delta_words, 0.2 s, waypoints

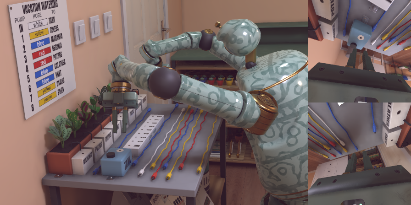R 6 507 1907, 20 87 46, -91 0 41, 19. L -141 499 1364, -6 87 -50, 100 1 -10, 19. Base. Camera 632, -2 29 96, 100 6 0

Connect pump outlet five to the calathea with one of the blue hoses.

R left 50 down 57 near 4 tipaway 1 ccw 3 tipleft 2 L left 23 down 11 away 95 tipaway 4 cw 7 tipleft 6 B500500500
